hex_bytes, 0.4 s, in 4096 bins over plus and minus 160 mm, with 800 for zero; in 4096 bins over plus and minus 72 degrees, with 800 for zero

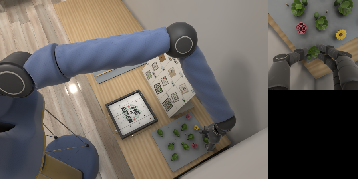R 414 1143 302, -1 100 -3, 16 3 99, 29, tips 0 -27 176, 15 25 178, -15 24 178. Base. Camera 1187, -1 87 50, 100 2 0

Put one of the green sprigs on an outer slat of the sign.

A6D8A26E47F7801589E8A800800800800800800800800800800800800
